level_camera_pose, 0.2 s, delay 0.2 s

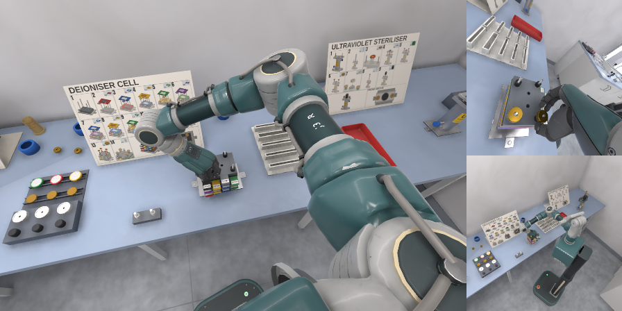R -90 583 345, 0 100 1, 98 0 -22, 30, tips 15 24 125, 24 69 125, 7 69 125, -10 40 66, -21 39 59. Base. Head -27 55. Camera 714, 0 82 57, 100 0 0
R477646336500600501598500478030t500500500i500500500m500500500r500500500l500500500 B500500500 E500500

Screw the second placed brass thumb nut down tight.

R477646336500600500597500476019t500504500i500493500m500493500
